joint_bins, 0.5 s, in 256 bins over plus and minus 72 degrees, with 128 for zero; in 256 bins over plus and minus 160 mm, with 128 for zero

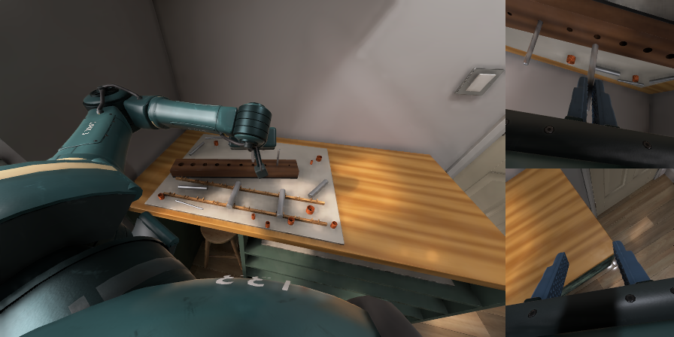R joints 120 79 -96 120 -100 78 42, 471 -351 233, 64 -1 -77, 0 -100 1, 60. L joints 92 60 -89 133 -131 103 -78, 450 290 126, 58 40 -71, -57 82 0, 8. Torso joints 267. Base. Head 35 42. Camera 98 47 419, 61 42 -67, 57 -82 0

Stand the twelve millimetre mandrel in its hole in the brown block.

128 128 128 128 128 128 128 138 125 128 126 129 125 128 130 0 128 128 128 128 128 128
